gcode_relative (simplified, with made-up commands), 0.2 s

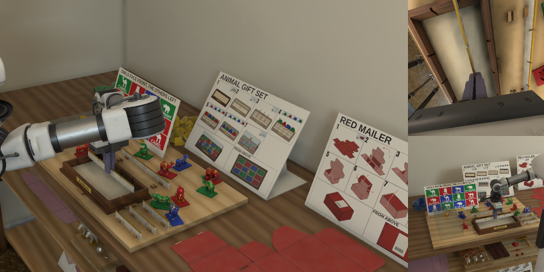R 637 154 67, -1 -2 -100, 100 0 -1, 3. Base. Camera -76 -1132 913, 58 68 -44, 78 -62 5

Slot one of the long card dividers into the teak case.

G91 G1 X0.1 Y-0.5 Z-2.1 A0.6 B-0.2 C0.0 S4.2
